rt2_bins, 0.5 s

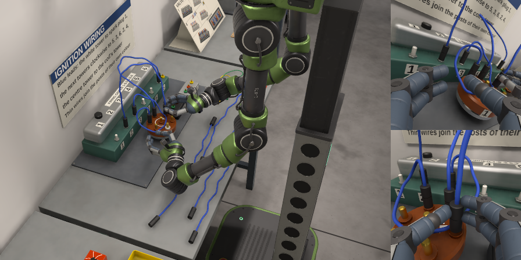R 489 -60 115, 94 29 -19, 31 -95 9, 10, tips 0 -13 144, 12 15 146, -12 13 146. L 454 133 128, 86 -51 -7, -47 -82 32, 19, tips 0 19 146, 12 -18 147, -12 -18 146. Base. Camera -192 1327 1420, 27 -68 -68, -93 -37 0

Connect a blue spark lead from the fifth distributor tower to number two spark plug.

0 128 128 128 128 128 128 255 128 128 128 128 128 128 128 128 128 151 108 116 105 188 118 215 128 128 128 128 128 128 128 128 128 128 128 128
